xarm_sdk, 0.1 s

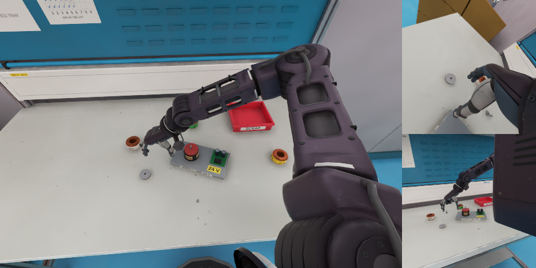R 480 -74 94, 0 0 -100, 56 83 0, 72, tips 13 -3 104, 19 82 105, 5 81 105, -8 34 56, -18 34 50. Base. Head -28 48. Camera 121 -39 557, 59 -31 -74, -47 -88 0
arm.set_servo_cartesian([480.3, -74.2, 93.5, 179.8, 0.0, 146.2])
arm.set_gripper_position(758)
arm.move_thumb(12.5, -2.9, 104.4)
arm.move_index(19.4, 81.7, 105.4)
arm.move_middle(5.2, 81.5, 105.4)
arm.move_ring(-8.3, 33.8, 55.6)
arm.move_little(-18.0, 33.6, 49.7)
base.move(0.0, 0.0, 0.0)
head.move(-28.0, 47.9)

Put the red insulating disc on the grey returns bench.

arm.set_servo_cartesian([477.0, -127.6, 104.0, 180.0, -0.1, 146.2])
arm.set_gripper_position(756)
arm.move_thumb(12.5, -2.8, 103.9)
arm.move_index(19.5, 81.7, 105.4)
arm.move_middle(5.3, 81.9, 105.3)
arm.move_ring(-8.4, 33.5, 55.7)
arm.move_little(-18.0, 32.6, 49.7)
